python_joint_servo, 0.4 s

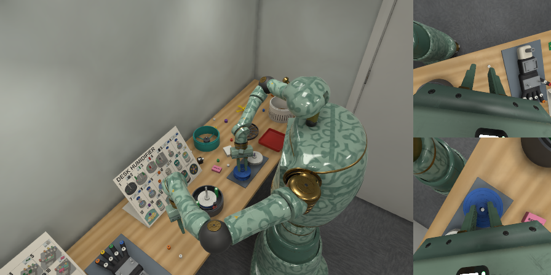R joints 79 49 -112 118 -115 57 -64, 317 -140 62, -15 36 -92, 90 44 2, 25. L joints 104 51 -111 100 133 -117 39, 434 334 214, -23 25 -94, 74 67 1, 28. Torso joints 376. Base. Camera 132 837 1251, 26 -67 -69, -95 -30 -6
right.servo_j([1.378, 0.858, -1.952, 2.066, -2.015, 0.995, -1.110])
right.gripper.move(0.025)
left.servo_j([1.823, 0.888, -1.934, 1.740, 2.313, -2.048, 0.685])
left.gripper.move(0.028)
torso.move(0.376)
base.move(0.000, 0.000, 0.000)

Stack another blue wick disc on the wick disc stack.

right.servo_j([1.443, 0.884, -1.924, 2.132, -1.981, 1.064, -1.097])
right.gripper.move(0.000)
